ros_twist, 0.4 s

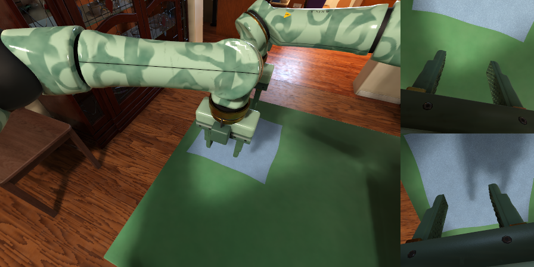R 611 -176 134, 8 -5 -100, -49 -87 0, 56. L 450 -87 137, 9 -3 -100, -49 -87 -2, 56. Base. Head -6 49. Camera 188 -8 489, 66 -6 -75, -10 -100 0

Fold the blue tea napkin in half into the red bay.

right_twist: {linear: {x: 0.099, y: -0.092, z: -0.016}, angular: {x: -0.08, y: -0.09, z: -0.10}}
right_gripper: {position: 0.056}
left_twist: {linear: {x: 0.108, y: -0.071, z: -0.019}, angular: {x: -0.06, y: -0.10, z: -0.10}}
left_gripper: {position: 0.056}
cmd_vel: {linear: {x: 0.000, y: 0.000}, angular: {z: 0.000}}
head: {pan: 0.00, tilt: 0.00}
